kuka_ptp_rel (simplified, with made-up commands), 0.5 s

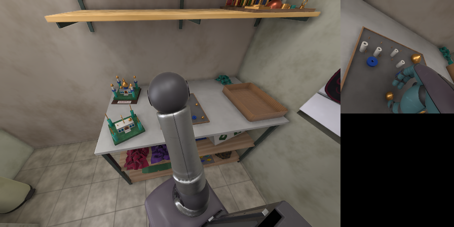R joints -3 27 -27 105 -10 17 34, 550 -198 881, 0 0 -100, 74 -68 0, 32, tips 15 23 125, 24 70 125, 7 70 126, -10 40 66, -22 39 60. Torso joints 577. Base. Camera 14 115 1466, 62 -33 -71, -47 -88 0

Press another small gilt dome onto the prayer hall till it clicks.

PTP_REL {A1 0.34, A2 1.09, A3 0.19, A4 0.09, A5 0.48, A6 -0.87, A7 0.14}
GRIP(31.9)
